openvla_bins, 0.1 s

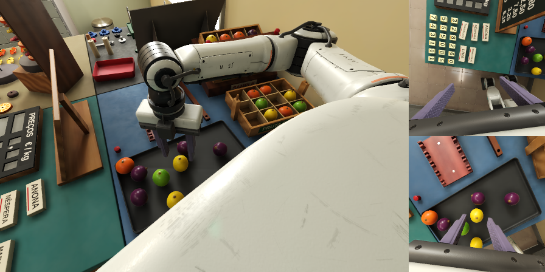R -69 47 509, 1 61 79, 98 13 -11, 59. L -381 163 171, 0 62 79, 74 -53 41, 128. Base. Head -42 52. Camera 515, 0 -62 -79

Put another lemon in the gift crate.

128 129 129 128 128 128 118 128 128 128 128 128 128 255 128 128 128 128 128
